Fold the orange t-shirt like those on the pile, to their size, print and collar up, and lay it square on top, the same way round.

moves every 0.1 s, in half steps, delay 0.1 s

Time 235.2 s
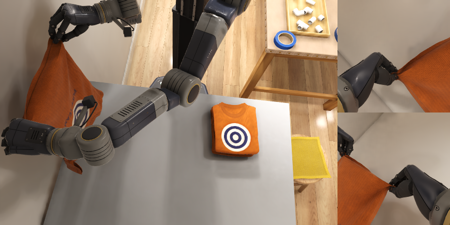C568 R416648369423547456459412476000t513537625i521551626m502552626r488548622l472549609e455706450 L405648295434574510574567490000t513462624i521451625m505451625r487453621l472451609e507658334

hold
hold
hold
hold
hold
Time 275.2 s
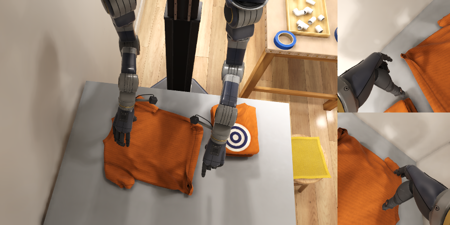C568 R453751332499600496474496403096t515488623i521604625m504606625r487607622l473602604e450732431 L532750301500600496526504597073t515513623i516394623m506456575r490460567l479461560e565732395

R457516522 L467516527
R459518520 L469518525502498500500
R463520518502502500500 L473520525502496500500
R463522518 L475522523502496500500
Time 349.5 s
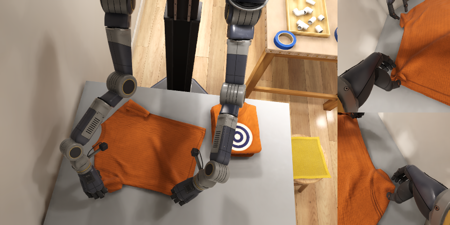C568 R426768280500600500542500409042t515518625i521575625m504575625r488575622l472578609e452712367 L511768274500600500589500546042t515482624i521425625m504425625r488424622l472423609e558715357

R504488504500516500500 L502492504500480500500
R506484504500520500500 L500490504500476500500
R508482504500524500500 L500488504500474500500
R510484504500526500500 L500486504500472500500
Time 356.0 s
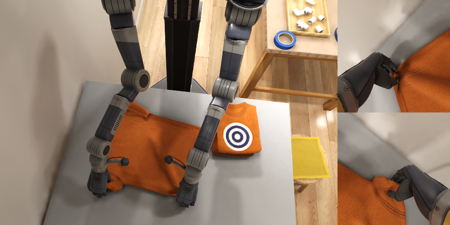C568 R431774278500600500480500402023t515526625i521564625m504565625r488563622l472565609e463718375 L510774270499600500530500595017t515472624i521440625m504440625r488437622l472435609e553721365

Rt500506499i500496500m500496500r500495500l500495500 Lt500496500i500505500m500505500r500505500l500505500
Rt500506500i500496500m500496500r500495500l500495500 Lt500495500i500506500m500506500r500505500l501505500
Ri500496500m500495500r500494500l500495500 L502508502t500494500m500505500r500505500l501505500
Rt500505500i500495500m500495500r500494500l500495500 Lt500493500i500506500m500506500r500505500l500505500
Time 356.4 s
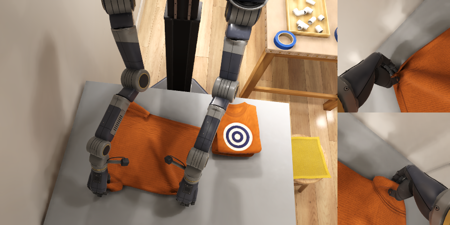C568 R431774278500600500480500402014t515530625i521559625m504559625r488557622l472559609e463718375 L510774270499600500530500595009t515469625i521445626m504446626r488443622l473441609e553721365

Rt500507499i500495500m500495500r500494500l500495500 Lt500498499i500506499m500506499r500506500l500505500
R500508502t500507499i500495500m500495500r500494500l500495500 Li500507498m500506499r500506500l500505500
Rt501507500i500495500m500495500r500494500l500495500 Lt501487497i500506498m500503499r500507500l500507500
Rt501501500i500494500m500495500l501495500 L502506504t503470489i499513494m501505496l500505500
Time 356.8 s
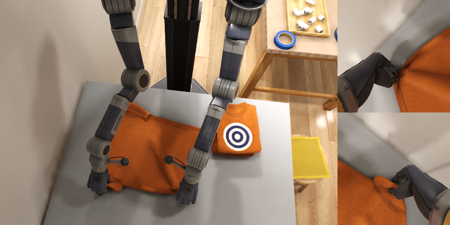C568 R430774278500600500480500402005t514534625i521554626m504554626r487549622l472552609e463718375 L510774270499600500530500595003t515469625i521450625m504451625r488450622l472448609e553721365

Ri500493499m500494500 Lt506456478i498521489m501509494
Ri500493498m500494499 L500506502t506455474i496525487m501512493
Rt501513497i500494498m500497498l500499500
Rt504531488i498486493m500494495 Lt506456474i497526486
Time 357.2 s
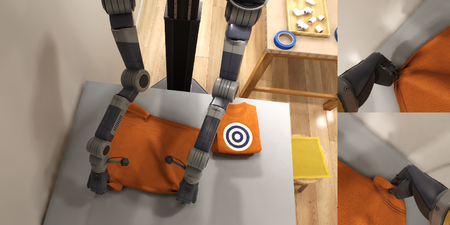C568 R430774278500600499480499402002t514532625i521549625m504550626r488547622l473549609e463718375 L510774270499600500530500595000t515463624i521449626m503450625r488453622l472451609e553721365

Rt506546477i497479489m501490493 Li497527486m502513493
Rt508548472i498475486m501488492 L500508502t507456474
Rm500487493
Lt507455474i497528485
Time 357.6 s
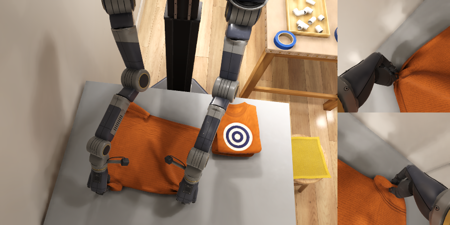C568 R430774278500600500480500402000t515536625i521551626m506552626r488547622l472549609e463718375 L510774270499600500530501595000t515463624i521449626m503451625r488453622l472451609e553721365

Ri497474486
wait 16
R502506502 L502506504
R502504504
R502500504 L502504504
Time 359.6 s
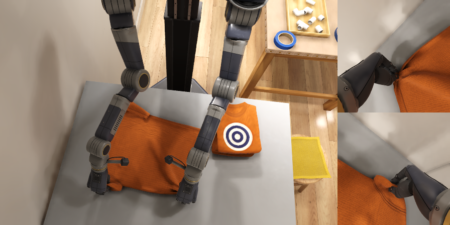C568 R430774278500600500480500402000t515537625i521551626m508552626r488547622l472549609e463718376 L510774270499600500530500595000t515463624i521448626m503451625r488453622l472451609e553721365

R504496506 L502502504500498498500
R504490506 L502498506
R502484508 L502496506500498500500
R502480508498500500500 L502494506498498502500
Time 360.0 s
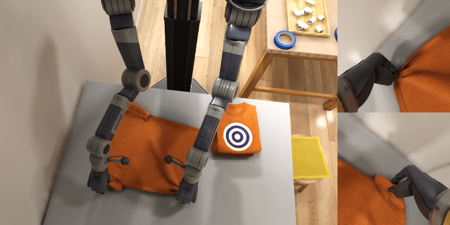C568 R431772279500600500480500402000t515537625i521551626m509552626r488547622l472549609e464719377 L510774270500600500529500596000t515462624i521448626m503451625r488453622l472451609e553721366

R504478510496500500500 L502490506496498502500
R503478512496500502500 L502488506496498502500
R503476514494500502500 L502486508494498502500
R505474516492500502500 L504486508492498502500
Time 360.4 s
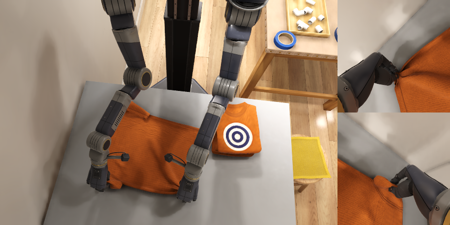C568 R431767281499600496480496402000t515537625i521551626m509552626r488547622l472549609e465721380 L510771271498600496527504596000t515462624i521448626m503452625r488453622l472451609e554723369

R505476518492500502500 L504486508492498502500
R505474520490500504500 L502486508490496504500
R505474522488498503500 L501488512488496503500
R507476524488498503500 L503488512486498503500
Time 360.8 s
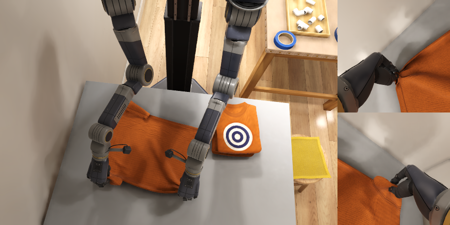C568 R432762285497599488481488403000t515537625i521551626m509552626r488547622l472549609e466725388 L511769273496599489525512596000t515462624i522448626m503452625r488453622l472451609e555726374

R507478528486500503500 L503488512486498505500
R509478530484500505500 L503488514484496505500
R509480530482500505500 L505488516482496505500
R509484532482500505500 L503490516482498507500
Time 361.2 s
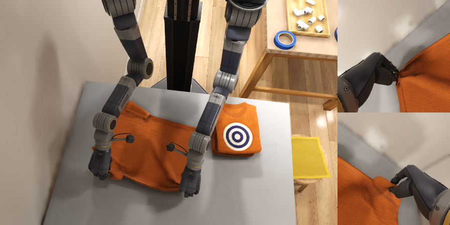C568 R434757291493597476481475405000t515537625i522552626m509552626r488547622l472549609e465730400 L512766275493597476522525594000t515461624i522448626m503451625r488453622l472451609e556729382

R508486534482500505500 L505492516482496507500
R510490536480500505500 L505494516482496507500
R510494536480500505500 L503496516480498507500m503513493
R508498536480500505500 L505498516480496505500
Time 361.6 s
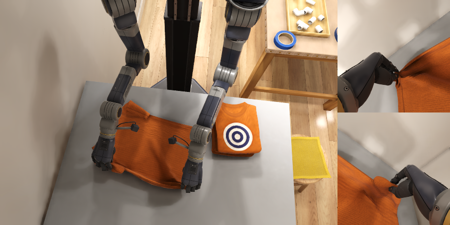C568 R436755298489592462482461410000t515537624i522552626m509553626r488547622l472549609e460733416 L513764278488592462518540590000t515461624i522448626m503451625r488453622l472451609e558732391

R508500536480500505500 L505500516480496507500
R510504534482500505500 L503502516482496507500
R511506533482500505500 L505502516484496507500
R509510532482500503500 L505502514484496507500
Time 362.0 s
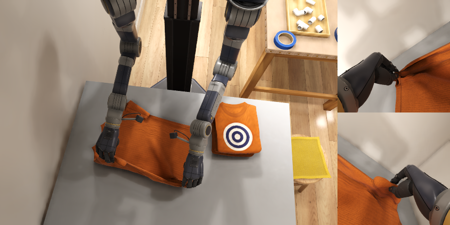C568 R438755305485585449484447417000t515537624i522552626m509553626r488547622l472549609e451732431 L513764280485585449513553584000t515461624i522447626m503452625r488453622l472451609e558733399

R509514532484500503500 L505504512484496505500
R507516530486500503500 L503506512486498505500
R507518526488500503500 L503506512488498505500
R509520524490500502500 L504506510490498506500
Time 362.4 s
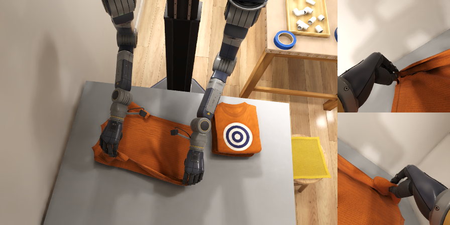C568 R439758311483578440486438423000t515537624i522552626m509553626r488547622l472549609e450730440 L514765283483578440509562578000t515461624i522447626m503452625r488453622l472451609e558733404

R507518522492500502500e511494521 L504508510494498504500
R505520520494500502500 L504506508494498504500
R505520516 L502506508494498504500
R503518514498500500500 L502506506
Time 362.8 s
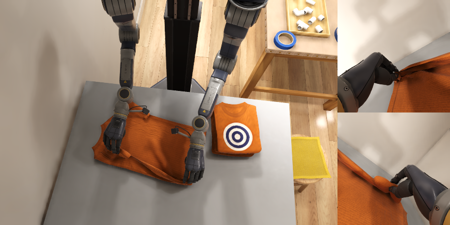C568 R441763315482575437487434426000t515537624i522552626m509553626r488547622l472549609e451729444 L515767284481575436506566575000t515460624i522447626m503452625r488453622l472451609e559733406

R503516512498500502500e494498508 L502504506500498502500
R503514512e496498506 L502504506
R502514510498500500500 L502504504500498502500
R502512508 L502504504
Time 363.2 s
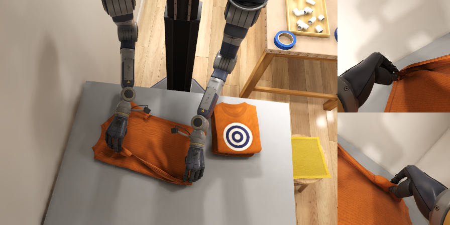C568 R441767317482574436487433426000t515537624i522552626m509553626r488547622l472549609e449729445 L515769285481574436504566575000t515460624i522447626m503452625r488453622l472451609e559733406

R502510506 L502504504500498502500
R502510506 L502504504
R502508504 L502502502
R502504502 L502502502
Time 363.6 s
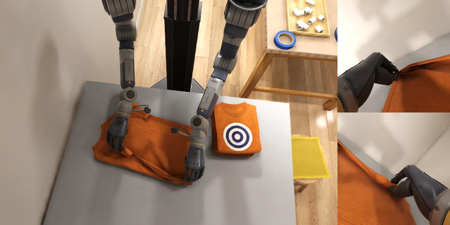C568 R442769318482574436487433427000t515537624i522552626m509553626r488547622l472549609e447728445 L515769285481574436503566575000t515460624i522447626m503452625r488453622l472451609e559733407

R500500502
hold
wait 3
R502500504
R502500506 L502498504
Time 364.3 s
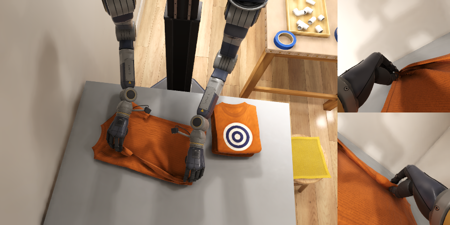C568 R442769318482574436487433427000t515537624i522552626m509553626r488547622l472549609e447728445 L515770285481574436503566575000t515460624i522447626m503452625r488453622l472451609e559733407

R504498508 L504498508
R504498510 L504500510
R504498510 L504498510
R504498510 L504498510
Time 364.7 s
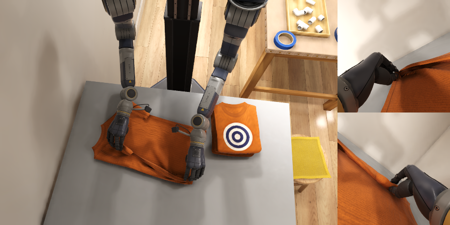C568 R442769320482574436487433427000t515537624i522552626m509553626r488547622l472549609e446728447 L516770287481574436503566575000t515460624i522447626m503452625r488453622l472451609e560733408

R502500508 L504498508
R502500506 L504500506
hold
hold
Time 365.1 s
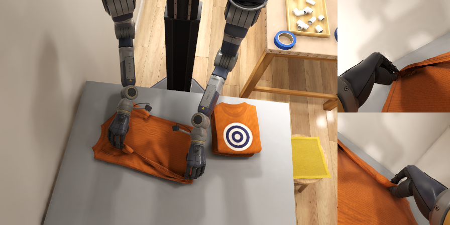C568 R442769321482574436487433427000t515537624i522552626m509553626r488547622l472549609e446727448 L516770288481574436503566575000t515460624i522447626m503452625r488453622l472451609e560733409

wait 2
R502496504t505540477i497477488m496487492r500502500l499502500 L500496502t506462478i497526487m502509494r500498500l500498500
R502494504t502520491i499495497m496498496r500508500l497510501 L502494504t502482491i499506497m501497498r500492500l498491501
R502494504t501494499i499513499m498514499r499518501l498519501 L502494506t500508500i499488500m501483501r498477502l499479501
R502494506t501483500i499518500m501515499r500520500l500520500 L502492506t500519501i499482500m501481501r499475502l500478500
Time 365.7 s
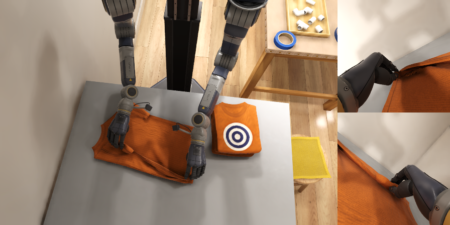C568 R443769321482574436487433427002t514539623i521556626m504557625r487555622l470558610e446727448 L516769289481574436503566575000t515459622i522443627m502445625r487444623l471441610e560733410

R500494506t501479501i499519499m500518500r501513500 L502492504t500523502i499479499m502483500r500484500l502486499
R500494504t500485501i500512499m500510500r501510499l501508499 L502494504t500515501i500489499m501490500r501494498l502493499
R502494504t500496501i500503500m500504501l502504499 L502496506t500504500i500498499m501495500
R502494506 L502494506
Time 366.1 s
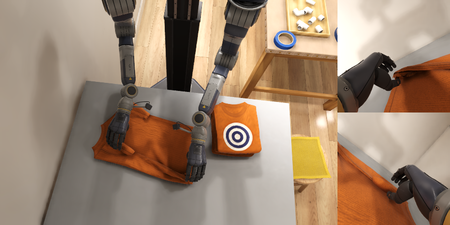C568 R443767322482574436487433427039t515520624i521574625m504573625r488571622l472573609e446727449 L517768289481574436503566575037t515480624i521426626m504428625r487428622l473426609e561733411

R502494506m500499500l501501500 L500494504
R502494504 L500494504
R502494504 L502494504
R502494504 L502494506
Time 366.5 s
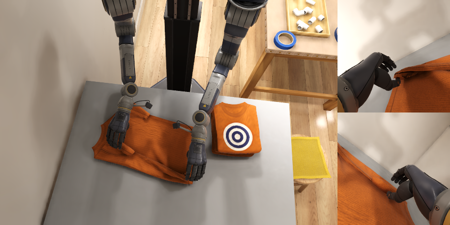C568 R443766323482574435488433427036t515521625i521573626m504572625r488573622l473574609e446726450 L517767290481574436503566575036t515479624i521428625m504428625r487428622l473426609e561733412

R502494504 L502494504
R502494506 L502494504
hold
R500498502
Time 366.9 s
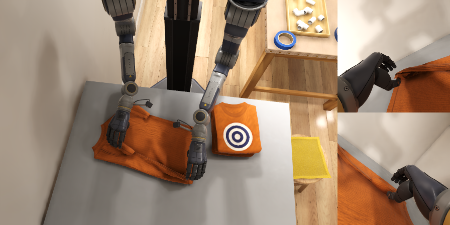C568 R443765324482574436487433427036t515521625i521572626m504572625r488573622l473574609e447726451 L517766291481574436503566575036t515479624i521428625m504428625r487428622l473426609e561733412

L500498502
hold
hold
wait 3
R502496504502502500500 L500498502
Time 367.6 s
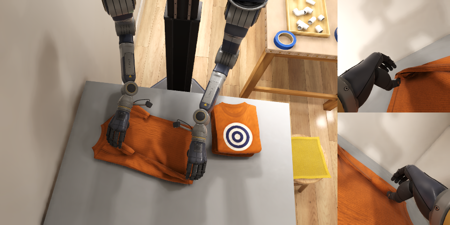C568 R443765324482574436487433427036t515521625i521572626m504572625r488573622l473574609e446726451 L517766291481574436503566575036t515479624i521428625m504428625r487428622l473426609e561733413

R502492506504502498500 L500494500502500498500
R499488512506502498500 L500492500506502496500
R499480514508502496500 L500488500508502496500
R501472516510502496500 L500486498508502496500
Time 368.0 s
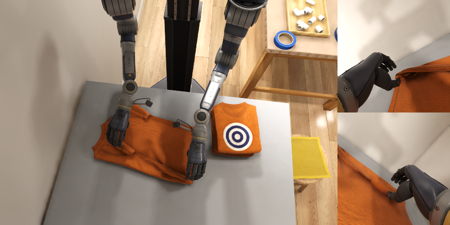C568 R443764325482577439485436424036t515521625i521572626m504572625r488573622l473574609e452725453 L517765291482577438504563577036t515479624i521428625m504428625r487428622l473426609e561733412

R503468518510502496500 L498486498508504496500
R503470524512502495500 L496486496510504494500
R503470530516504495500 L494484496512504495500
R502474538518504495500 L488488497514506493500
